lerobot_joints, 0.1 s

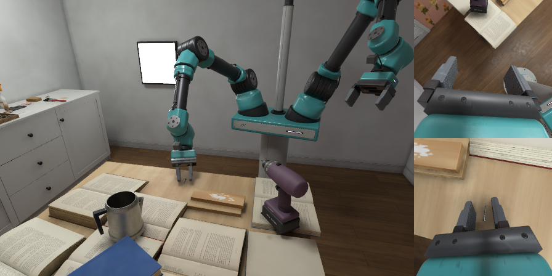R joints 5 56 83 67 9 75, 769 -200 59, 62 35 -70, 49 -87 0, 34. L joints 10 7 117 25 24 99, 522 355 343, 57 -36 -74, -66 -74 -15, 94. Camera 1442 225 572, -82 -40 -40, -43 90 -2
{"right_j1.pos": 5.1, "right_j2.pos": 56.1, "right_j3.pos": 82.5, "right_j4.pos": 66.8, "right_j5.pos": 9.0, "right_j6.pos": 74.6, "right_grip.pos": 36, "left_j1.pos": 9.6, "left_j2.pos": 7.3, "left_j3.pos": 116.9, "left_j4.pos": 25.3, "left_j5.pos": 24.3, "left_j6.pos": 98.8, "left_grip.pos": 100}

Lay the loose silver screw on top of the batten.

{"right_j1.pos": 5.2, "right_j2.pos": 56.4, "right_j3.pos": 82.2, "right_j4.pos": 66.7, "right_j5.pos": 9.0, "right_j6.pos": 74.7, "right_grip.pos": 36, "left_j1.pos": 9.6, "left_j2.pos": 7.3, "left_j3.pos": 116.9, "left_j4.pos": 25.3, "left_j5.pos": 24.3, "left_j6.pos": 98.8, "left_grip.pos": 100}
